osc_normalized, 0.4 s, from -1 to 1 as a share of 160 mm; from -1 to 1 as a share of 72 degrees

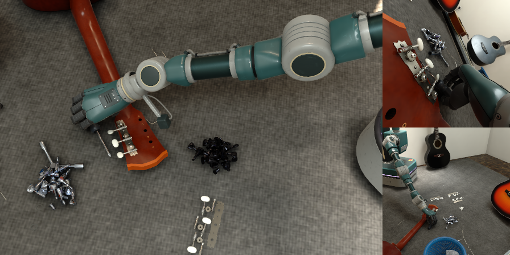R 633 -603 17, 20 -37 -91, 97 -5 23, 29, tips 7 24 124, 22 67 126, 4 69 126, -13 66 122, -28 71 109. Camera 823 -87 1004, -34 -33 -88, -80 60 8

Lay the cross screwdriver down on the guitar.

[0.001, 0.000, 0.003, 0.000, 0.000, 0.000, 0.02, 0.056, -0.036, 0.003, 0.000, 0.014, 0.001, 0.000, 0.011, -0.001, 0.003, 0.025, -0.001, 0.000, 0.013, 0.000]
